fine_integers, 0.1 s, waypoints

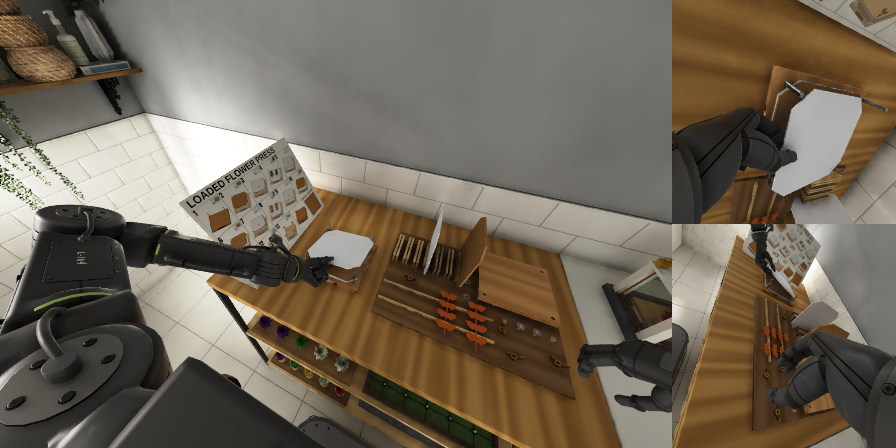R 382 -300 986, 0 0 -100, 54 84 0, 30, tips 13 18 105, 19 61 105, 5 60 106, -9 34 55, -18 33 50. L 471 221 892, 85 -52 -11, 6 -12 99, 0, tips 15 -34 104, 19 -45 106, 7 -42 105, -9 -36 47, -18 -35 43. Base. Head 26 43. Camera 127 36 1401, 66 32 -68, 44 -90 0
38248,-29956,98565,8791,30118,9,3002,1277,1794,10451,1950,6078,10512,491,6035,10565,-875,3385,5522,-1767,3307,4974,47118,22140,89185,15592,7986,8096,0,1512,-3449,10442,1877,-4539,10556,709,-4220,10461,-885,-3596,4705,-1840,-3509,4278,0,0,0,4517,7502

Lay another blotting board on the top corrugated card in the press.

38221,-29969,98567,8623,30161,42,3009,1289,1803,10452,1948,6125,10562,586,6040,10560,-881,3384,5416,-1733,3311,4991,47207,22136,88037,15563,7991,8158,0,1317,-5448,9543,1787,-3470,10085,497,-3500,10053,-903,-3621,4697,-1788,-3434,4339,3,-1,-2,4445,7515
